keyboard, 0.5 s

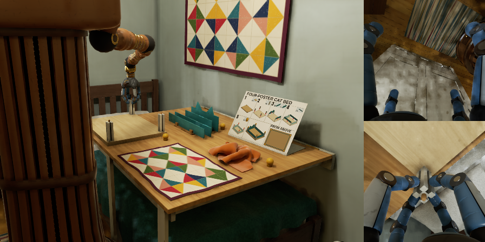R -360 523 2222, 0 100 0, -54 0 84, 34, tips 0 -27 177, 26 0 178, 0 26 178, -27 0 178. L -1023 605 1889, 0 100 0, 98 0 20, 195, tips 0 110 179, 110 0 179, 0 -110 179, -110 0 179. Base. Camera 645, 0 29 96, 100 -2 0

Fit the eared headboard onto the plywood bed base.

R> d1 r14 w1 z12 thumb 0 1 0 index -1 0 1 ring 1 0 1
